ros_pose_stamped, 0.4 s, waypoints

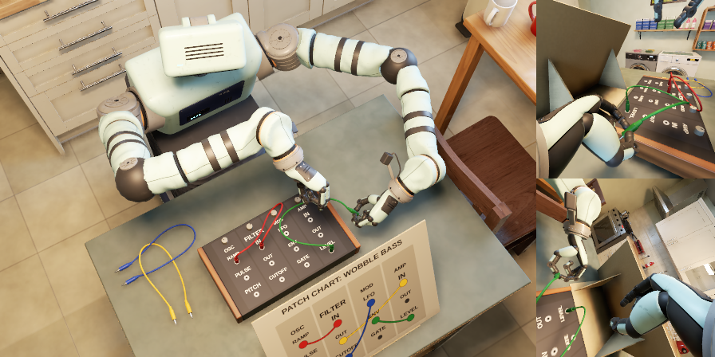R 573 45 246, 30 -14 -94, 87 45 21, 12, tips 12 22 104, 13 57 106, 5 36 62. L 591 157 93, -50 -49 -71, -71 71 2, 0, tips 15 -29 90, 16 -46 92, 5 -38 53. Base. Camera 988 -278 1414, -40 21 -89, 49 87 -2
right_pose: {position: {x: 0.5728, y: 0.0447, z: 0.2462}, orientation: {x: 0.522, y: 0.836, z: 0.020, w: 0.165}}
right_gripper: {position: 0.0116}
right_thumb: {thumb_x: 0.0124, thumb_y: 0.0223, thumb_z: 0.1040}
right_index: {index_x: 0.0130, index_y: 0.0568, index_z: 0.1056}
right_middle: {middle_x: 0.0053, middle_y: 0.0361, middle_z: 0.0620}
left_pose: {position: {x: 0.5907, y: 0.1569, z: 0.0930}, orientation: {x: 0.358, y: -0.854, z: 0.138, w: 0.352}}
left_gripper: {position: 0.0002}
left_thumb: {thumb_x: 0.0152, thumb_y: -0.0291, thumb_z: 0.0901}
left_index: {index_x: 0.0162, index_y: -0.0460, index_z: 0.0920}
left_middle: {middle_x: 0.0051, middle_y: -0.0378, middle_z: 0.0529}
base: {forward: 0.0000, left: 0.0000, turn_left: 0.000}

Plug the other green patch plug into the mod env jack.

right_pose: {position: {x: 0.5399, y: 0.0793, z: 0.2499}, orientation: {x: 0.610, y: 0.768, z: 0.040, w: 0.191}}
right_gripper: {position: 0.0114}
right_thumb: {thumb_x: 0.0121, thumb_y: 0.0219, thumb_z: 0.1041}
right_index: {index_x: 0.0130, index_y: 0.0569, index_z: 0.1053}
right_middle: {middle_x: 0.0052, middle_y: 0.0367, middle_z: 0.0617}
left_pose: {position: {x: 0.5682, y: 0.1055, z: 0.1363}, orientation: {x: 0.328, y: -0.798, z: 0.178, w: 0.473}}
left_gripper: {position: 0.0000}
left_thumb: {thumb_x: 0.0160, thumb_y: -0.0357, thumb_z: 0.0871}
left_index: {index_x: 0.0169, index_y: -0.0402, index_z: 0.0887}
left_middle: {middle_x: 0.0051, middle_y: -0.0380, middle_z: 0.0535}
base: {forward: 0.0000, left: -0.0002, turn_left: 0.000}
